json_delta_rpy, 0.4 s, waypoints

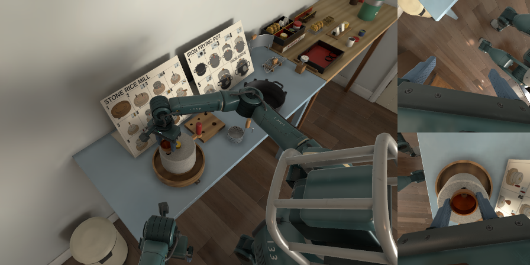R 561 -192 203, -2 0 -100, 100 -7 -2, 51. L 360 147 233, 0 1 -100, -95 -31 0, 110. Base. Camera 214 267 1032, 25 -55 -80, -90 -44 1

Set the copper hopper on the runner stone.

{"right": {"position": {"x": -0.2, "y": -1.1, "z": -9.7}, "grip": 0.41}, "base": {"forward": -0.1, "left": 0.1, "turn_left": 0.0}}
